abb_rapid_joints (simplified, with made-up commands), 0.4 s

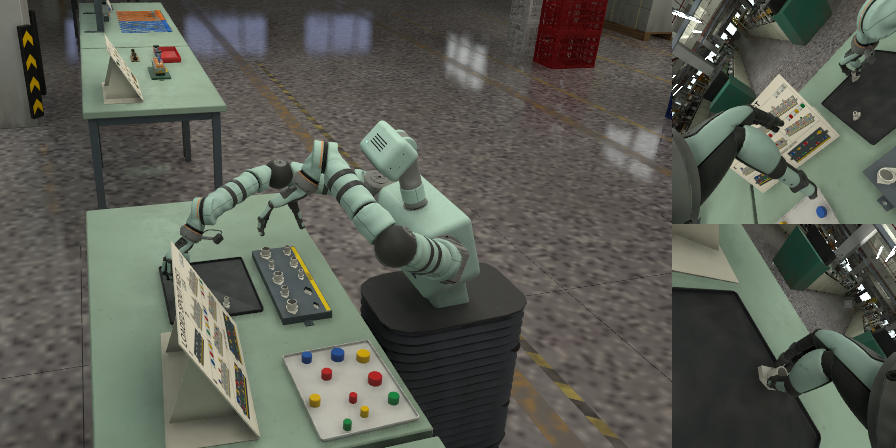R joints 111 47 -92 61 106 -55 38, 752 -136 47, 1 0 -100, 95 32 1, 12, tips 13 26 105, 17 50 105, 3 51 105. L joints 131 66 -64 104 131 -122 109, 523 122 302, 0 0 -100, -100 0 0, 81, tips 13 10 103, 18 -89 104, 3 -90 105. Torso joints 116. Base. Camera 909 1563 1056, -31 -84 -44, -95 32 4
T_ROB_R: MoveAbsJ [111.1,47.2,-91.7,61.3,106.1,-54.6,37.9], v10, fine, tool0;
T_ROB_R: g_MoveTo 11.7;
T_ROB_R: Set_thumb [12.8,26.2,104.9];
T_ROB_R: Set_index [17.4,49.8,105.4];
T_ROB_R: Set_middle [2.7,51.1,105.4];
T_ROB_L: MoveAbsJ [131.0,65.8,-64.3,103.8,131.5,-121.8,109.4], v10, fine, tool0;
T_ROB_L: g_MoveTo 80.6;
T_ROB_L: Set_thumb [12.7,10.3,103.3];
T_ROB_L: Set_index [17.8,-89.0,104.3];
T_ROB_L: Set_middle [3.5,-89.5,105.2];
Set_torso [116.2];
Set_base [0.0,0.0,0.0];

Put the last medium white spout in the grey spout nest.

T_ROB_R: MoveAbsJ [121.0,54.9,-97.4,81.6,102.2,-58.3,57.8], v300, fine, tool0;
T_ROB_R: g_MoveTo 0.0;
T_ROB_R: Set_thumb [12.8,35.7,102.1];
T_ROB_R: Set_index [17.0,44.3,103.7];
T_ROB_R: Set_middle [3.1,46.7,103.8];
T_ROB_L: MoveAbsJ [131.2,65.8,-64.3,103.7,131.6,-121.9,109.5], v10, fine, tool0;
Set_base [0.0,-0.1,0.0];
